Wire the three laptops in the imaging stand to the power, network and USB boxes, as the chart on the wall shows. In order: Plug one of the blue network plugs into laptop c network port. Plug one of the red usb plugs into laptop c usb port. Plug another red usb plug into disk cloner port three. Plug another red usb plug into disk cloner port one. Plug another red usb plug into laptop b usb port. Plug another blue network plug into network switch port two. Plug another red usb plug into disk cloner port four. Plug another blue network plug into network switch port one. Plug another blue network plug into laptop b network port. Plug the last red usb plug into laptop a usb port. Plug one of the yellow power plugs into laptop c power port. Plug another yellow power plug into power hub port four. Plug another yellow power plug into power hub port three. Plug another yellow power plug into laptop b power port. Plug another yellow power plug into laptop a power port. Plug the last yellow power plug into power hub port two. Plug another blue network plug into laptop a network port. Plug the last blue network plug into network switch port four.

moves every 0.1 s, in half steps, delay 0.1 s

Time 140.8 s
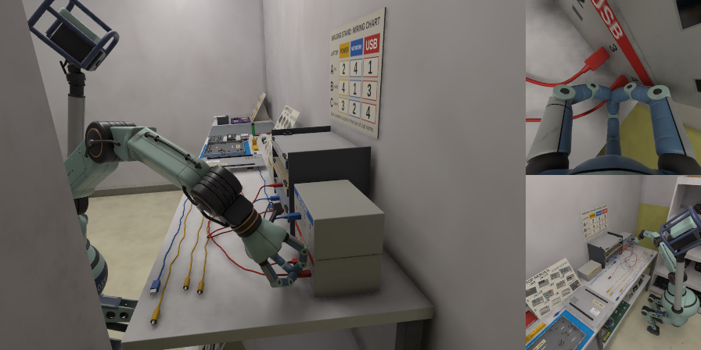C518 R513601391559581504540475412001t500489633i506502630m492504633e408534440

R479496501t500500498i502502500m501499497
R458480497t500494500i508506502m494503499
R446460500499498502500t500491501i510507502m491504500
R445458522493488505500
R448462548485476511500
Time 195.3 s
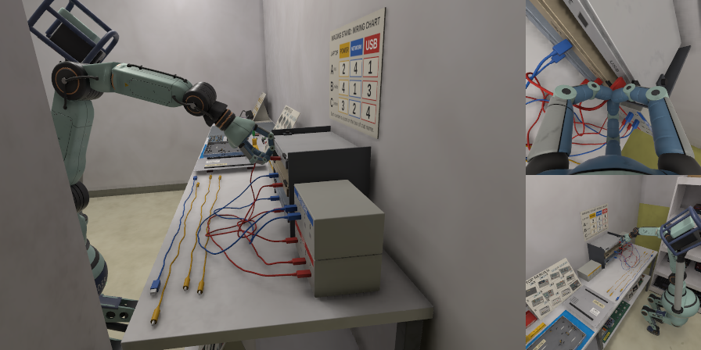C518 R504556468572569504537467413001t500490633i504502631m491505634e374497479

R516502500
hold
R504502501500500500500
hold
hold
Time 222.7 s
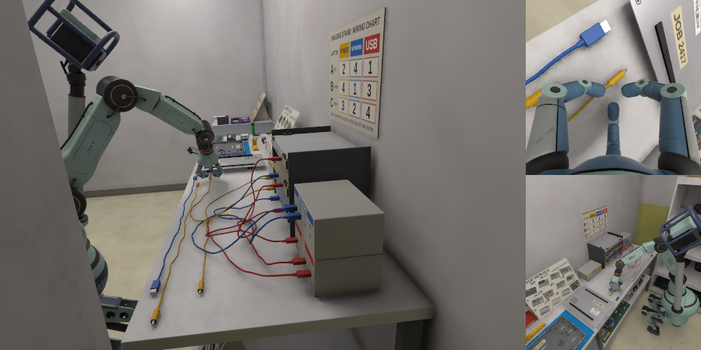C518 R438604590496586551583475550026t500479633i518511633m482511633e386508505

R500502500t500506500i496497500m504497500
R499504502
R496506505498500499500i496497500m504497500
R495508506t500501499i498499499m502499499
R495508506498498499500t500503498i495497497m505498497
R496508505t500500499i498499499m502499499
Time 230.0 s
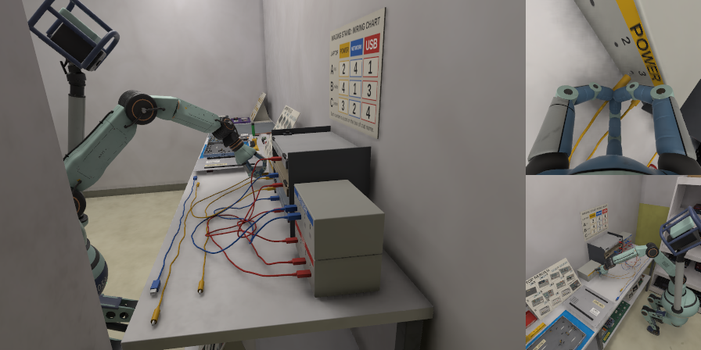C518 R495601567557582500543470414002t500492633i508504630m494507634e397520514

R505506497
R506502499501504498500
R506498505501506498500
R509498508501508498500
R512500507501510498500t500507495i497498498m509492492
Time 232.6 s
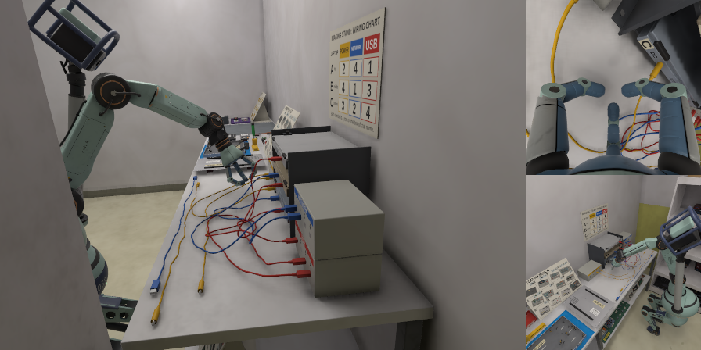C518 R482595528549586483516472405027t500478632i518511633m481511632e385504496

R483500398499524504500
R483500398499526504500
R485500399500528503500
R485500399499528502500
R485500399499528502500
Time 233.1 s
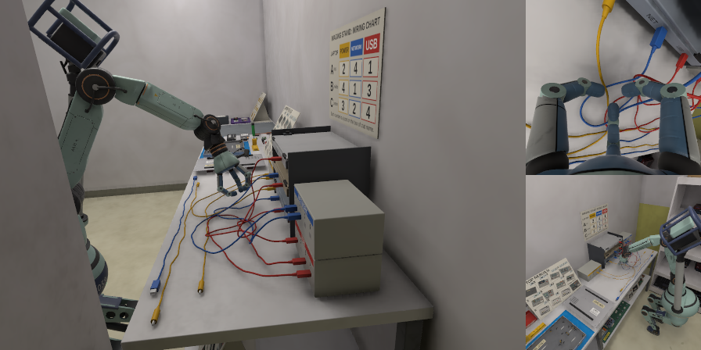C518 R477595499541587473494473404027t500478632i518511633m481511632e380500488

R483500398499528502500
R483502401499528502500
R485500399498530499500
R485500399498530499500
R483500398498530499500
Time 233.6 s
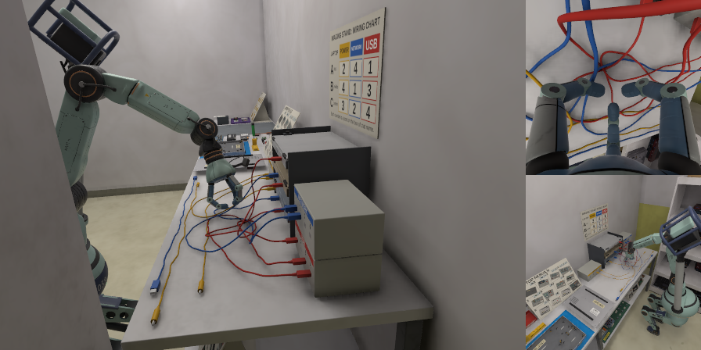C518 R473595471532587464469473409027t500478632i518511633m481511632e377499483

R483500398498530499500
R484500396498532499500
R485502399498532496500
R485502399498530496500
R485500399497530497500
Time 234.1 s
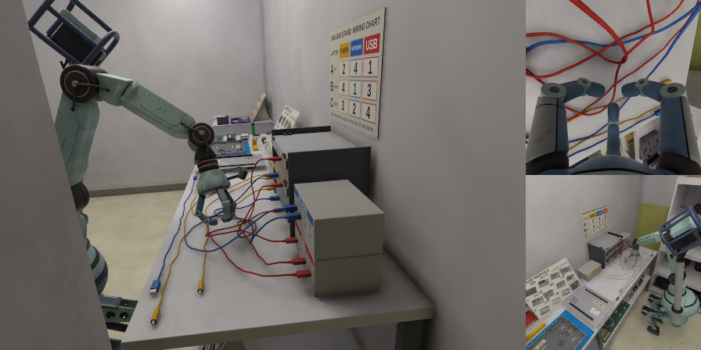C518 R468595443522587456444474422027t500478632i518511633m481511632e379499479

R486500398495530496500
R486500400497528495500
R485500405497528495500
R484506412498526496500
R488512423498522496500
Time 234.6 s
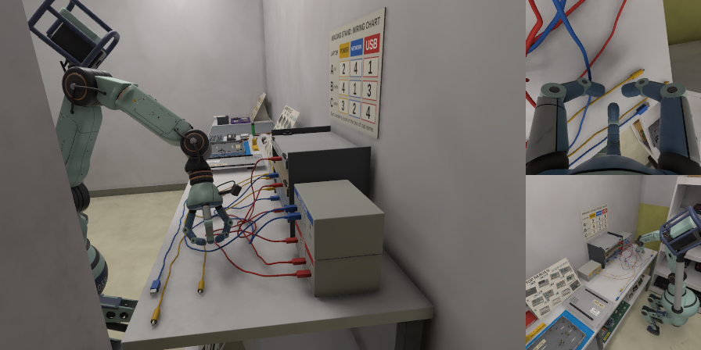C518 R464595416512586450424476440027t500478632i518511633m481511632e383502473

R491522441498516499500
R494530456500510503500
R496534476501506506500
R499532489501502506500
R501520498
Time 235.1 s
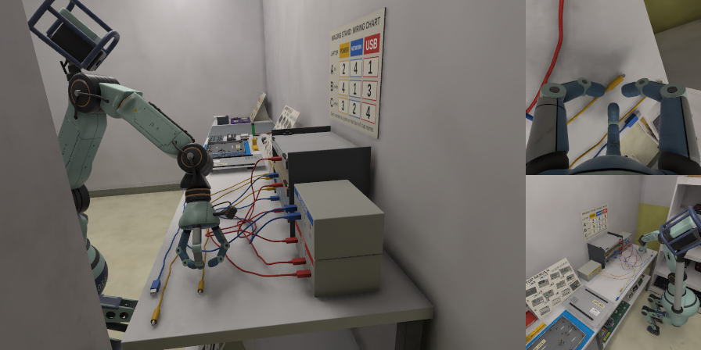C518 R461602401505586449416476451027t500478632i518511633m481511632e390506467

hold
R499500502
hold
Rt500506500i496497500m504498500
R498504499
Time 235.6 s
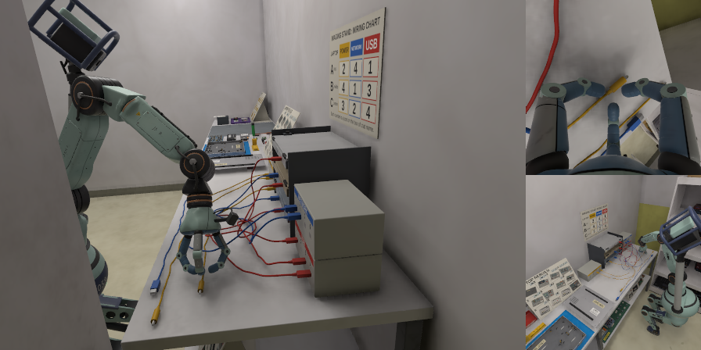C518 R461604401504586449417475451027t500478632i518511633m481511632e391507467

R497508497t500505500i495497500m504498500
R495510496t500499500i499500499m500499500
R495510496t500501499i496498498m503498499
R497510497502500501500t500501500i499500500m502499500
R498510499t500502499i497498499m503498499
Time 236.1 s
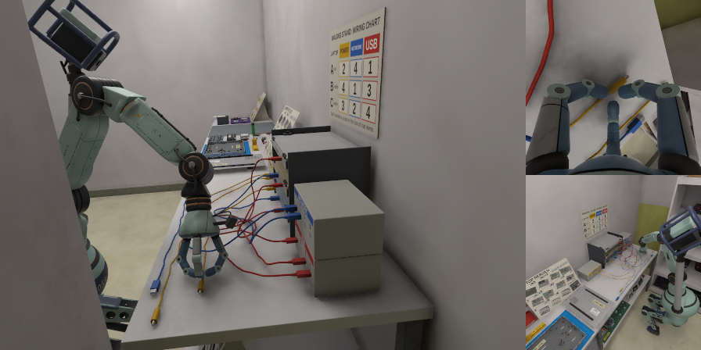C518 R460606400504586449417475451018t500483632i514508632m485509632e392508466

R498512499t500504498i494497497m506497497
R498512499t500501500i499499500m501499500
R500512500t500499501i502501501m499501501
R500510500t500498502i504502502
R499508502t500499501i503502502
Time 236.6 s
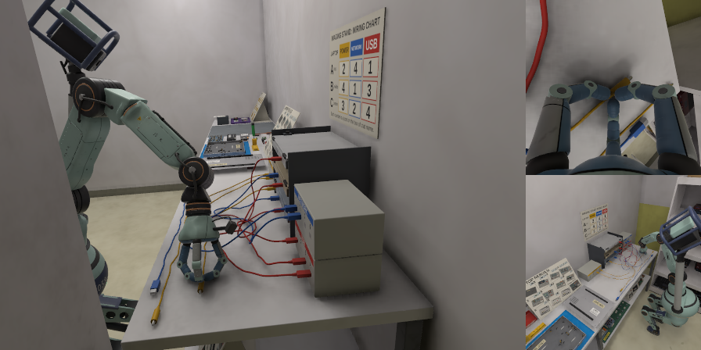C518 R460609400503586450417475451010t500486632i510506630m489507631e393508465

Ri503502503
Ri503501504
Ri503501504
Rt500505500i504501503m503498500
R500508497i503501502
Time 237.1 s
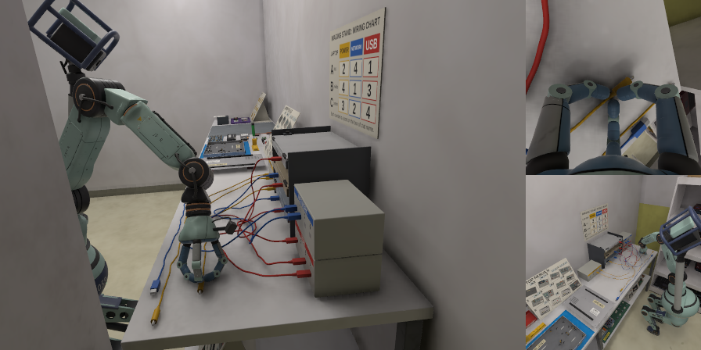C518 R460609400504586450417475451013t500485632i512507631m487508632e393508466

Rm504498500
R501508498t500504501m503498501
Rt500499501m503497501
Rt500500499i501499501m501499499
Rt500503498i496497499m504496497
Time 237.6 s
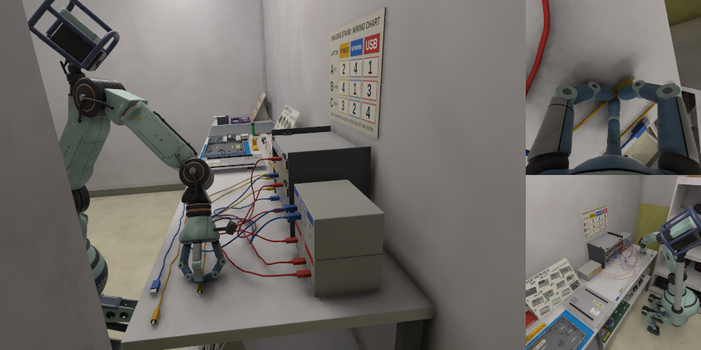C518 R460609400504586450417475451008t500491633i513509631m491506633e393509465

R500500497t500504498
R500492497m504497497
R498482499
R500472500
R500466503t500504497i498498499m505496496
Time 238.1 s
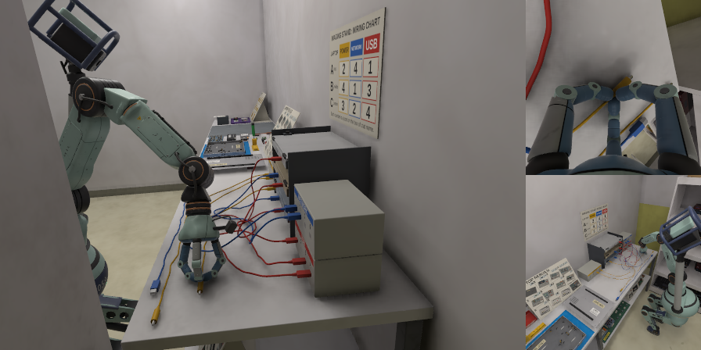C518 R460608400503586450417475451005t500491632i510506630m492506633e392508466

R500470503t500505497i497498498m506495495
R500480503i497498499
hold
Rt500503498i501501501m504496497
Rt500504498i501500501m505495497
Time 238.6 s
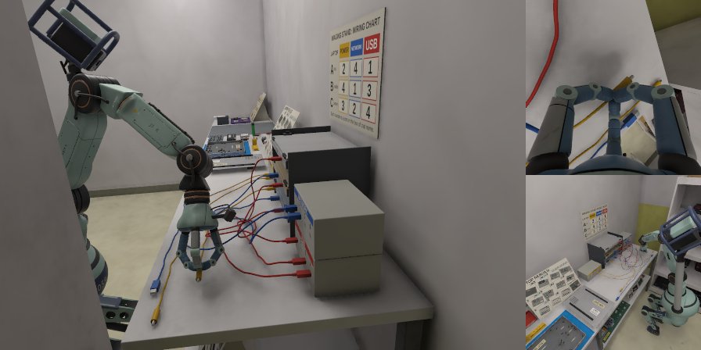C518 R460602401504586450417475451002t500492632i508504629m492506632e390506467

R498498499t500505497i499500500m506494495
R494484501500498497500
R489466501498498496500t500504498i501500501m504496497
R479446506497494495500t500504497i500500501m505495496
R473436514497490495500t500505497i499499500m506494495
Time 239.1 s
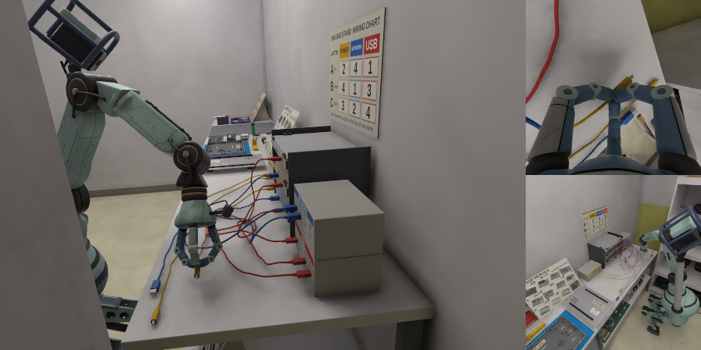C518 R459598401505586449417476450002t500492633i508505629m492506633e387504468

R469430537497484495500i498499499m507494495
R466434563498476496500
R468452585500470500500t500506496
R474470598502466504500t500507496i498499499m508493494
R479482602502464504500t500507495i497498498m509493493
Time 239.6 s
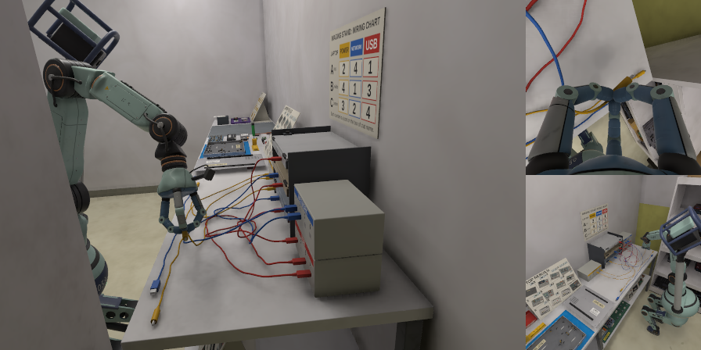C518 R451582414518584449426478436002t500492633i507504629m492506633e367495478

R480486603503462503500t500508495i496497497m510492492
R481488601504462501500
R487490598504462501500
R493492593504462501500
R497494591504462501500
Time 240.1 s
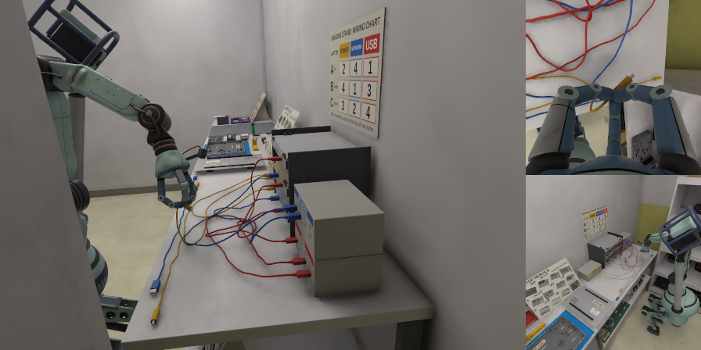C518 R446577441533585459453477415001t500493633i507504629m493507633e347491483

R500496591504462501500
R503498591504462501500
R507500592504462501500
R507500592504462501500
R507498592504460501500
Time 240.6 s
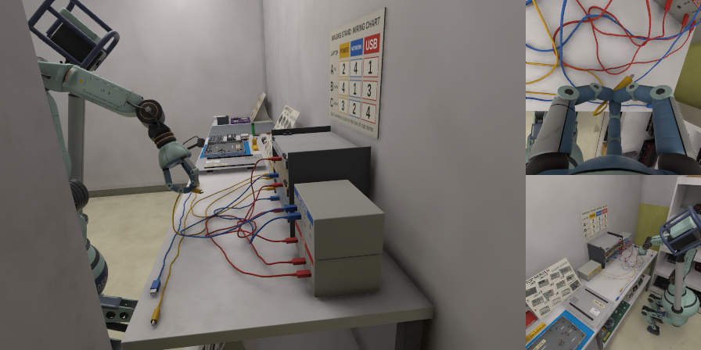C518 R446576466544586474485479403001t500493633i507504629m493507633e338490480

R507498592503460500500
R513500594503462500500
R520500595502462501500
R539500591502464501500
R558502584501466498500
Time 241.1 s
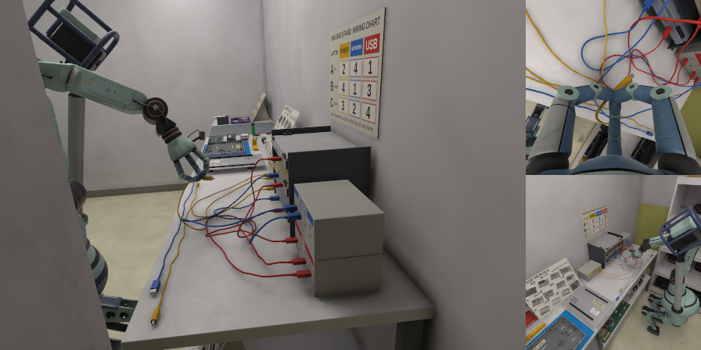C518 R449576491550586492520479404001t500493633i507504629m493507633e340490475

R579504568500472497500
R595504552498480496500
R598504542497484495500
R592504537496484492500
R584504530496486492500
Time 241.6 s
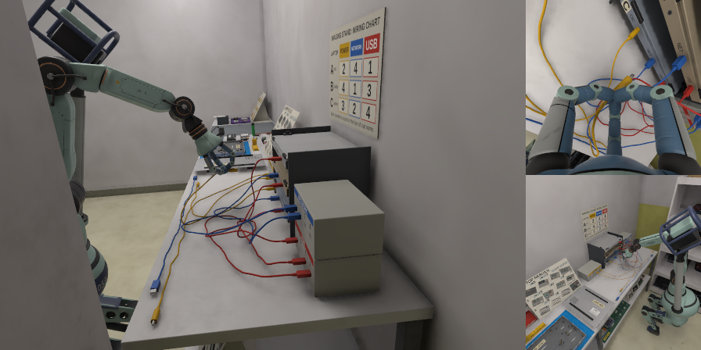C518 R470576508552585502541477412001t500493633i507504629m493507633e360493480

R575506525498488493500
R566506521498492493500
R555504515499496494500
R545504508501498496500
R535504505501500496500t500507495i497498498m509492493
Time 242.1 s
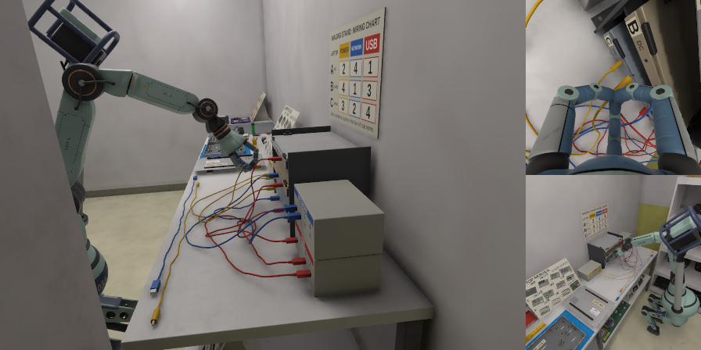C518 R489577514556583505547472416001t500493633i507504629m493507633e375498486

R519502502t500506496i498499499m507493494
hold
hold
hold
hold
R506500499
